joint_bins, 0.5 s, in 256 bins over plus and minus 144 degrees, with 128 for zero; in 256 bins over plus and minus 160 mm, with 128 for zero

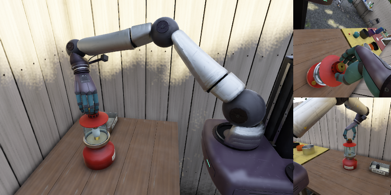R joints 34 57 36 52 -1 101 -127, 577 -106 1096, 1 0 -100, -53 85 0, 39, tips 15 20 124, 21 74 126, 4 74 126, -13 74 121, -28 75 110. Torso joints 770. Base. Camera 311 483 1457, 8 -88 -46, -100 -9 1

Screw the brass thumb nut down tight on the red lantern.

125 130 128 125 123 133 119 25 128 137 126 128 120 127 128 122 127 128 119 128 128 119 128 128 128 128 128
